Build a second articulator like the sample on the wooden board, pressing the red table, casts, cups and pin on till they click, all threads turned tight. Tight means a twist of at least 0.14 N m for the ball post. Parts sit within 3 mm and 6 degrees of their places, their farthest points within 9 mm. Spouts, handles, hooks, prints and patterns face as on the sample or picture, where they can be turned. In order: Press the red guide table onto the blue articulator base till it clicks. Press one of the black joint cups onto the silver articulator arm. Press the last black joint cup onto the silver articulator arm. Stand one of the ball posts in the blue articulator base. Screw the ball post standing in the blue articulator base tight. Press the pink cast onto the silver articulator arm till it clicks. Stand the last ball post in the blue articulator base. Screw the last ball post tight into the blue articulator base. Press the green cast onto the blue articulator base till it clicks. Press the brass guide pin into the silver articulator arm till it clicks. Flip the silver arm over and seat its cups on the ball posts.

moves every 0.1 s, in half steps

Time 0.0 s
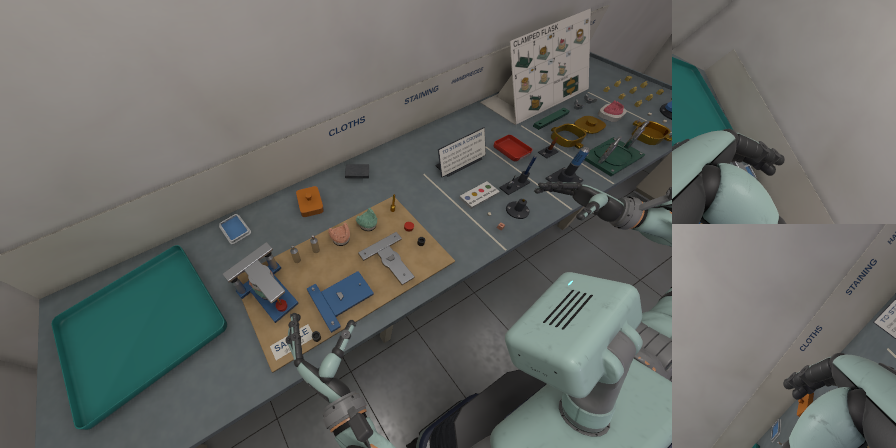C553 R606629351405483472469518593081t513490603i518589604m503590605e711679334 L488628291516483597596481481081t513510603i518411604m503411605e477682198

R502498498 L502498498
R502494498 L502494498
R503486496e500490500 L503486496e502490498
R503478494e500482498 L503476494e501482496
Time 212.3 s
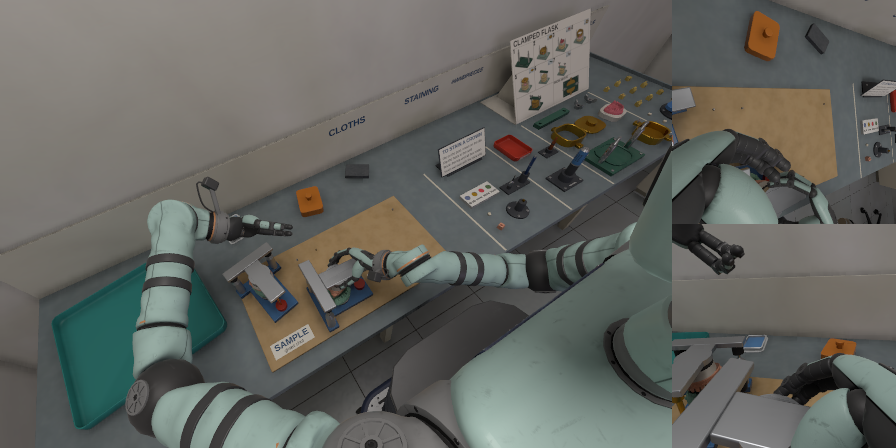C553 R491672335432568473464500593047t513510604i521570605m505569605e603661328 L465633344599509490503414450066t513500604i520422605m505422605e440614263

R502502498505502489500
R501506496506502485500
R502506498505500489500
R504506498503500494500e493496507
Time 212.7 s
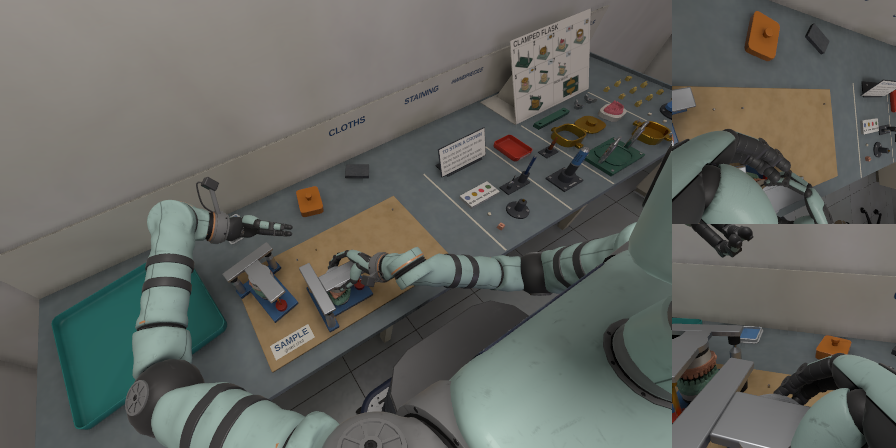C553 R491675335437574477464499593047t513510604i521570605m505569605e600661327 L465633343599508490503414450066t513500604i520422605m505422605e439614263

R504506498
R504504500i497478496
R504502500500500500500
hold
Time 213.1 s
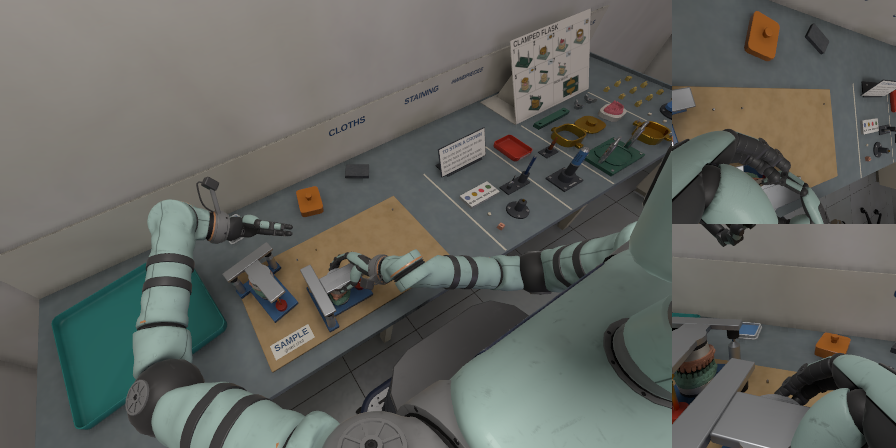C553 R491677335438575477465499594047t513510604i520570605m504569605e600660327 L465633344599509490503414450066t513500604i520422605m505422605e439614263

hold
hold
hold
R502494500502498500500
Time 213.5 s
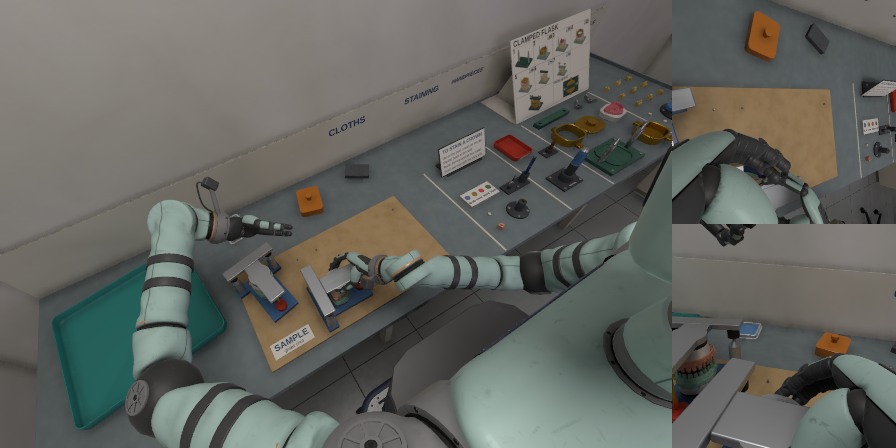C553 R491677335438575477464499593047t513510604i519570605m504569605e600660327 L465633344599509490503414450066t513500604i520422605m505422605e440614263

R502496500
R504500500
R504502500
R504500500
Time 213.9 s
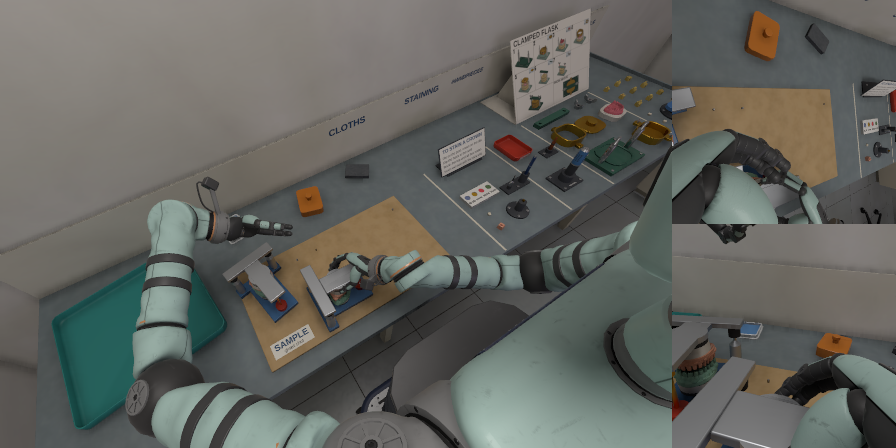C553 R491678335439576477464499593047t513510604i520570605m504569605e600660327 L465633344599509490503414450066t513500604i520422605m505422605e439614263

R504500500
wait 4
R502498500
hold
hold
Rt502521496i499489499m500491498 L502498500
R502500500t499500500i500499500m500499500
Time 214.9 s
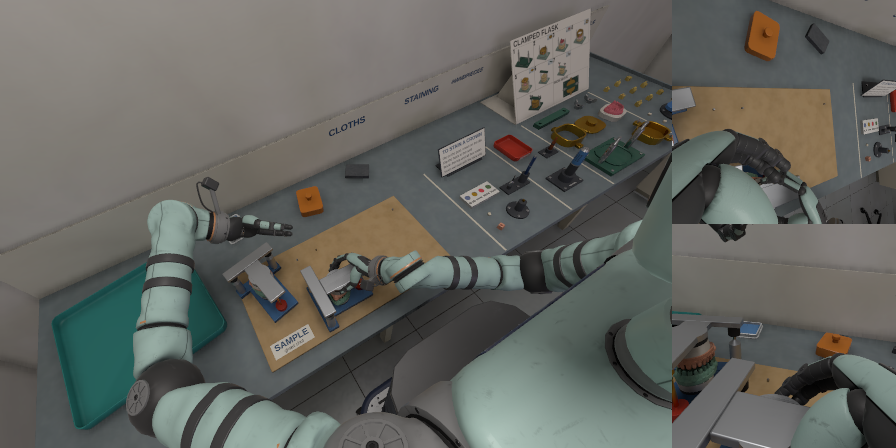C553 R491678335439576477464498593048t513509604i520570605m504569605e600660327 L465633344599509490503414450066t513500604i520422605m505422605e440614263

Rt500499500i500501500m500501500
Rt500499500i500502500m500502500
R504498498t500499500i500502500m500502500
R504494498t500499500i500503500m500503500
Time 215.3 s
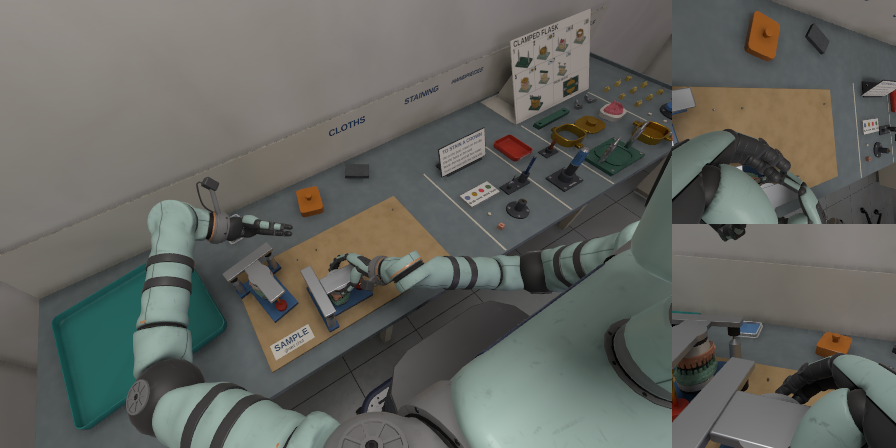C553 R491678335439576477464499593053t513506604i520573605m505572605e600660327 L465633344599509490503414450066t513500604i520422605m505422605e440614263

R508488501t500492499i500509500m500509500
R515478504t500490500i500511500m500512500
R523466505t500493500i500507500m501508500
R527454509i500501500m501502500
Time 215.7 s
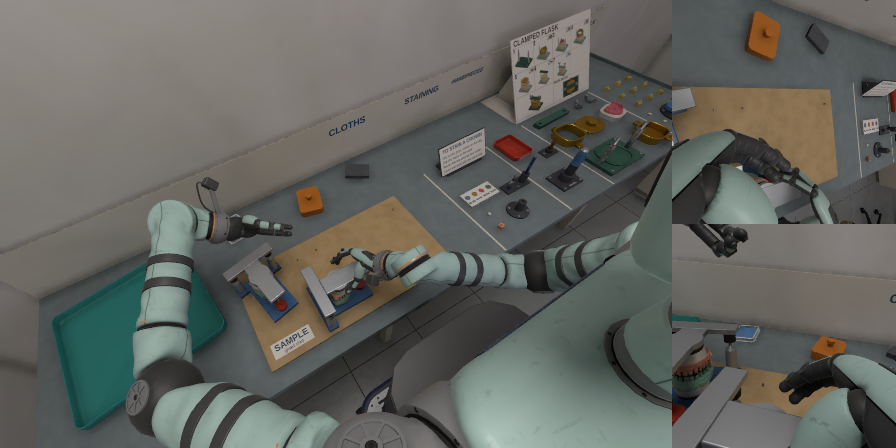C553 R494673336439576477464499593072t513498604i520583605m505582605e601660328 L465633344599509490503414450066t513500604i520422605m505422605e440614263

R527442509i500497500m501498500e508496515
R527434509t500501500m500498500e502494516
R525432509e497494510
R523432507e494490521
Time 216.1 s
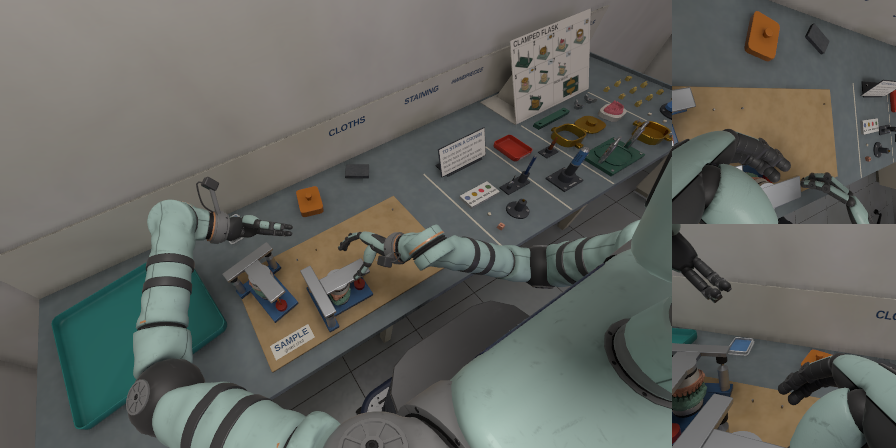C553 R499659339439576477464499593068t513499604i520580605m505580605e603660330 L465633344599509490503414450066t513500604i520422605m505422605e440614263

R519448504e495486529
R512468503e497488525
R506484501
R504494500
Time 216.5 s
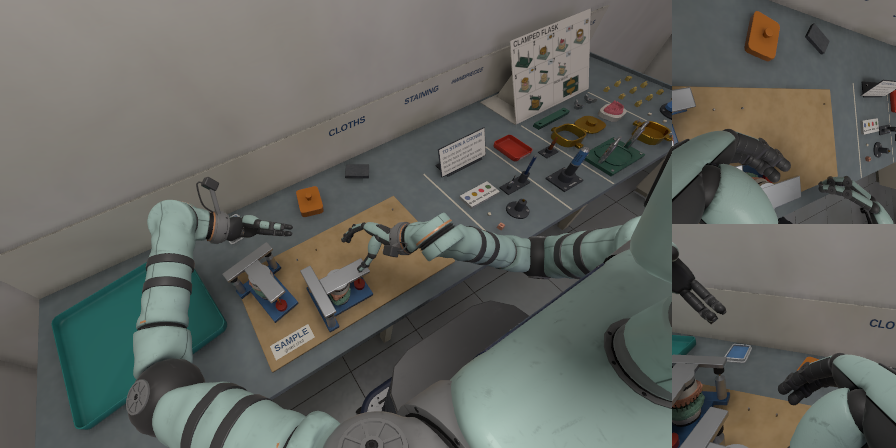C553 R501653339439576477464499593068t513499604i520580605m505580605e602657335 L465633344599509490503414450066t513500604i520422605m505422605e440614263

hold
hold
hold
hold
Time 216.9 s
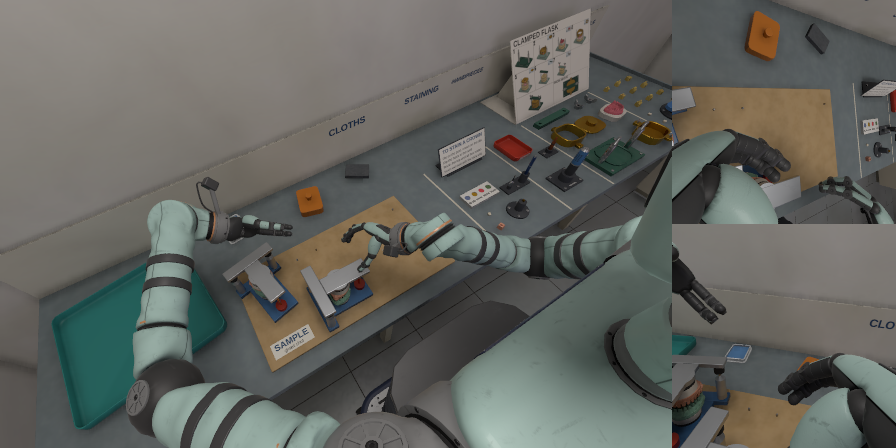C553 R501653339439576477464499593068t513499604i520580605m505580605e602657335 L465633344599509490503414450066t513500604i520422605m505422605e440614263

hold
hold
hold
hold
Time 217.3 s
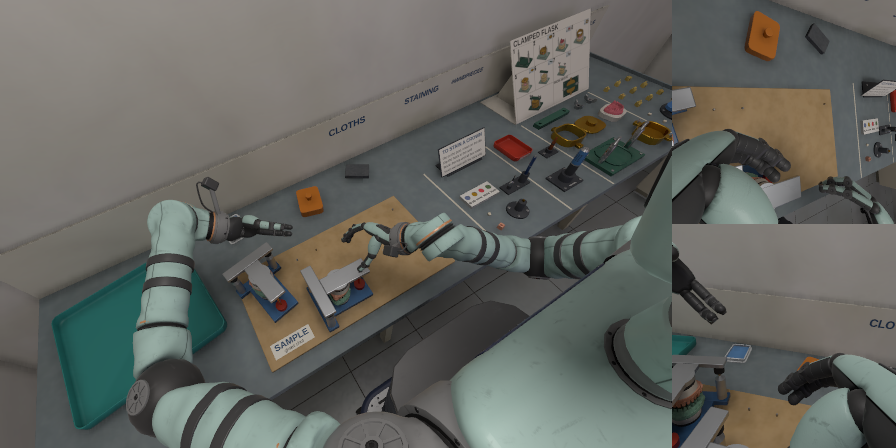C553 R501653339439576477464499593068t513499604i520580605m505580605e602657335 L465633344599509490503414450066t513500604i520422605m505422605e440614263

done
